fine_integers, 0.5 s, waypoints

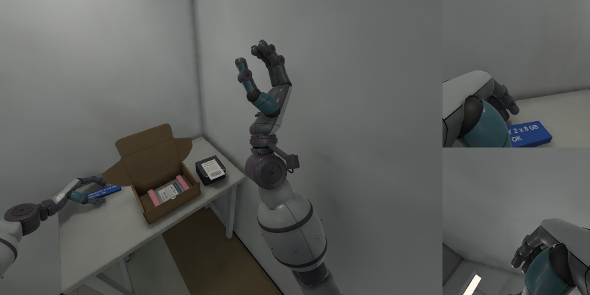R 546 -163 613, 32 51 80, 56 -78 27, 46, tips 21 25 153, 30 91 155, 6 92 154. L 755 435 25, 24 -73 -64, -97 -15 -19, 74, tips 25 -9 153, 30 -104 155, 5 -104 154. Base. Camera 162 -17 710, 75 -15 -65, -20 -98 0
54559,-16306,61255,-6414,-5846,-24897,4587,2142,2495,15329,2981,9082,15472,583,9162,15443,75513,43518,2530,18428,-17279,10363,7423,2471,-949,15310,2965,-10416,15490,550,-10408,15443,0,0,0

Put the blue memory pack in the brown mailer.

54691,-16285,61242,-6419,-5849,-24892,4572,2140,2485,15329,2979,9099,15475,584,9189,15438,75623,43570,2219,18572,-17287,10345,3159,2319,-4423,14824,2963,-8255,15192,553,-9173,15247,13,-11,-1
